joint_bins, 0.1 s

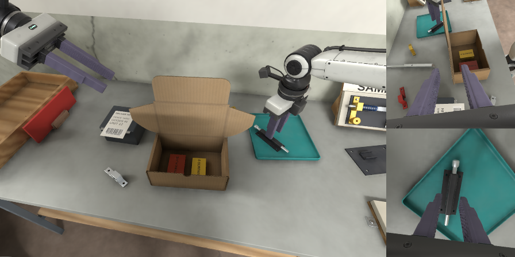R joints 94 29 -112 71 95 -72 1, 579 -231 875, 6 -7 -100, 64 -76 9, 33. L joints 81 59 -66 75 -51 89 -70, 514 247 1094, 0 -77 -64, -100 0 0, 40. Torso joints 386. Base. Head 4 48. Camera 148 6 1353, 66 5 -75, 8 -100 0

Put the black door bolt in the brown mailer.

125 127 128 125 127 130 127 65 128 128 128 128 128 128 128 80 128 128 128 128 128 128
